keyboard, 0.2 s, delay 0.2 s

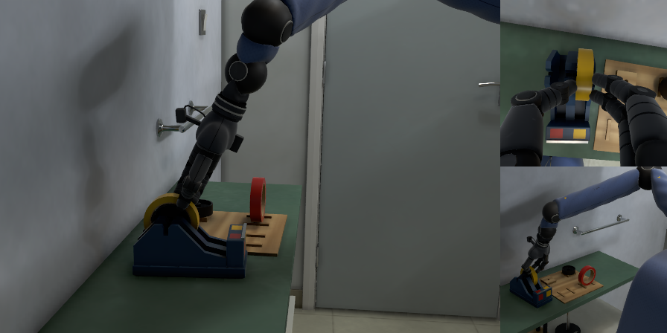R -118 321 1156, -43 90 5, 4 -4 100, 20, tips 0 -21 176, 15 22 177, -15 21 177. Base. Camera 1236, 0 22 98, 100 -1 0

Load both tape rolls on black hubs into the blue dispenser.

> d1 r1 x15 thumb 0 -9 4 index 0 6 2 middle 0 8 3
